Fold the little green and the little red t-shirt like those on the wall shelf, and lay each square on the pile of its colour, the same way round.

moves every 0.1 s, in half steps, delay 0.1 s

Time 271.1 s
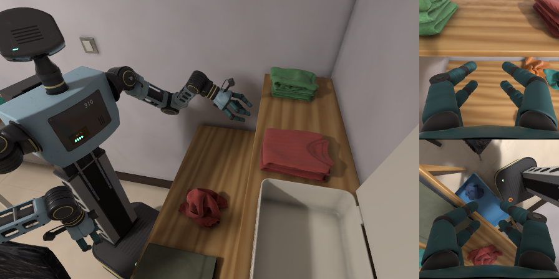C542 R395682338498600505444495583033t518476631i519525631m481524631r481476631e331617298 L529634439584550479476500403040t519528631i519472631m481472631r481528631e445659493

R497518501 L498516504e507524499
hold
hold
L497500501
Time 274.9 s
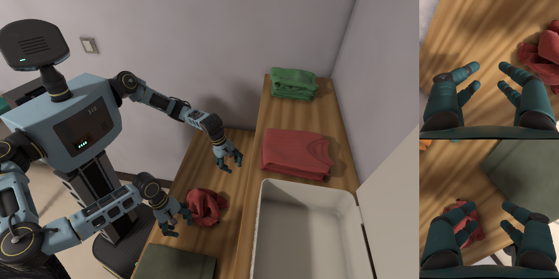C542 R468687351535593492425523437040t518472631i519528631m481528631r481472631e388629311 L515684413535593488412528461029t519523631i519477631m481477631r481523631e456657479

R554518517487456494500 L494530480511522509500
R551518518485456494500 L493528482510520507500
R549518517485458494500 L493524482510520507500
R546518515487460494500 L492522483508518506500
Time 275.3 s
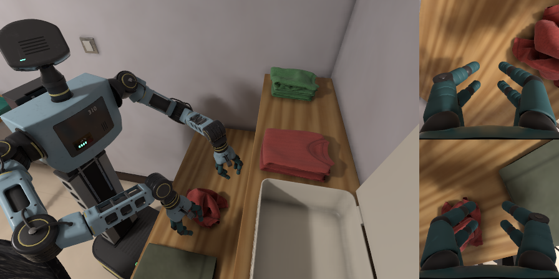C542 R478690354539592494444518419040t518472631i519528631m481528631r481472631e394629316 L514689410529595491407526474029t519523631i519477631m481477631r481523631e457657476

R542518514489462495500 L493520486508516506500
R538516512489466495500 L494518489507514505500
R532514512491470496500 L494514489506512502500
R526512511491476496500 L495512491506510502500
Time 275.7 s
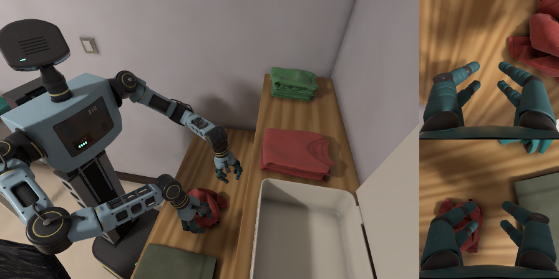C542 R486693356541591497464513408040t518472631i519528631m481528631r481472631e398630320 L514693407525597493404524484029t519523631i519477631m481477631r481523631e458657473

R518508508494482498500 L494508493504508502500
R511506505496488498500 L495506496
L497502497
hold
